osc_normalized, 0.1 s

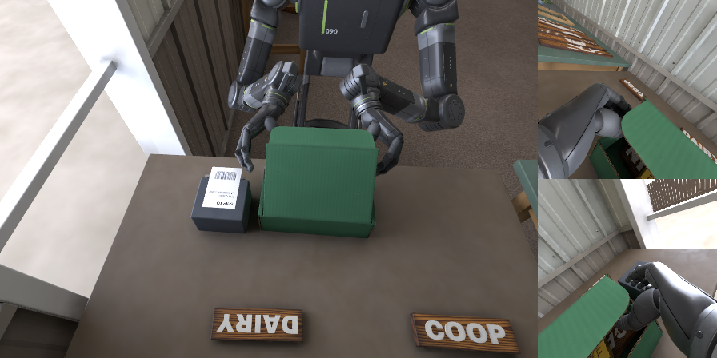R 604 -156 122, 81 40 -44, 48 -87 9, 70, tips 15 4 124, 21 89 125, 4 89 125, -12 90 122, -27 89 109. L 594 78 125, 86 -27 -43, -34 -94 -9, 0, tips 16 -39 124, 21 -55 126, 4 -54 126, -12 -56 121, -28 -51 109. Base. Camera 1001 -58 649, -55 -14 -83, -17 98 -5

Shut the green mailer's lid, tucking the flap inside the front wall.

[-0.071, -0.041, 0.010, 0.000, 0.000, 0.000, -0.46, 0.000, 0.000, 0.000, 0.000, 0.000, 0.000, 0.000, 0.000, 0.000, 0.000, 0.000, 0.000, 0.000, 0.000, 0.000, 0.000, 0.000, 0.000, 0.000, 0.000, 0.000, 1.00, 0.000, 0.000, 0.000, 0.000, 0.000, 0.000, 0.000, 0.000, 0.000, 0.000, 0.000, 0.000, 0.000, 0.000, 0.000, 0.000, 0.000, 0.000]
